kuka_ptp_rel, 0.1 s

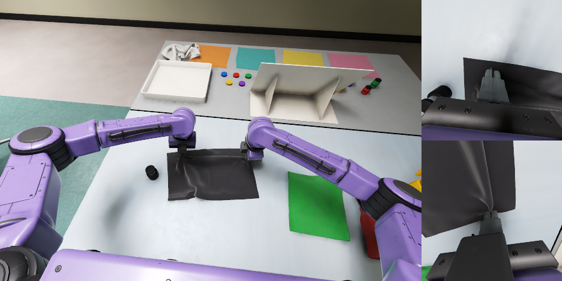R joints 58 34 105 97 -94 -100 -5, 517 -106 38, 17 2 -99, 98 11 17, 2. L joints 76 38 84 96 -83 -97 -80, 515 162 42, 10 14 -98, 16 -98 -12, 3. Torso joints 718. Base. Head 6 54. Camera 122 7 684, 58 6 -81, 10 -100 0

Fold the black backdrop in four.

R: PTP_REL {A1 -0.35, A2 1.14, A3 -0.24, A4 2.56, A5 -2.59, A6 0.80, A7 1.27}
R: GRIP(1.9)
L: PTP_REL {A1 0.66, A2 -0.38, A3 -0.59, A4 1.51, A5 -0.54, A6 -2.29, A7 2.80}
L: GRIP(1.3)
